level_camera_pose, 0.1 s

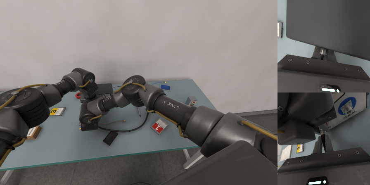R -314 566 438, -38 51 77, 86 50 9, 11. L -320 566 476, -26 94 23, 96 24 11, 19. Base. Head -22 43. Camera 618, 0 68 73, 100 0 0
R421641359462551577586550509011 L420641369474594523596524511019 B500500500 E500500

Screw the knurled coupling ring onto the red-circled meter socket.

R422642360463551578586550509000 L420642369474594523596524511034
